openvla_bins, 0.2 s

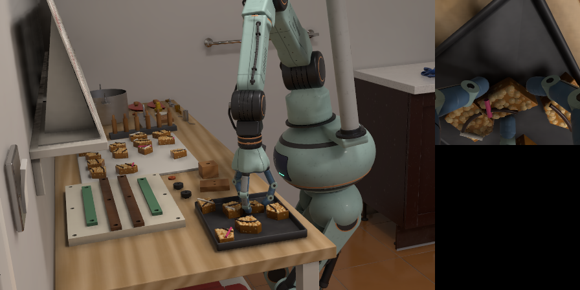R 88 146 1403, 5 96 28, 62 19 -76, 47, tips 0 -31 147, 27 16 147, -27 16 147. Base. Camera 1418, -6 -96 -28

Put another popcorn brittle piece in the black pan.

128 121 127 128 128 128 85 128 128 128 128 128 128 128 128 128 128 128 128
